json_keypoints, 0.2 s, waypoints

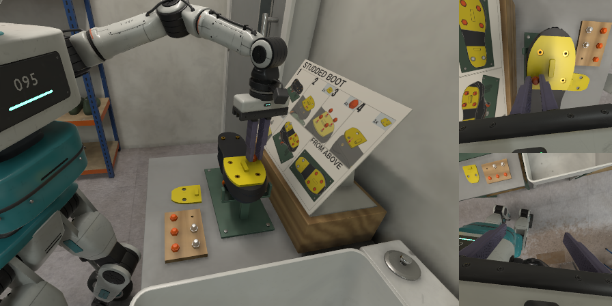R 236 -229 446, 0 0 -100, 0 -100 0, 128. L 572 169 180, 0 0 -100, -85 -52 0, 17. Base. Camera 549 -387 536, -7 84 -54, 99 12 6
{"right": {"points": [235.7, -229.3, 566.4, 235.7, -155.3, 446.4, 235.6, -303.3, 446.4]}, "left": {"points": [572.4, 169.2, 300.3, 556.3, 159.2, 180.3, 587.9, 178.4, 180.2]}, "base": [0.0, 0.0, 0.000]}

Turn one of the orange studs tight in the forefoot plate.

{"right": {"points": [235.6, -229.3, 566.6, 235.6, -155.3, 446.6, 235.5, -303.3, 446.6]}, "left": {"points": [572.1, 169.3, 300.2, 562.7, 164.6, 180.3, 580.8, 173.2, 180.2]}}
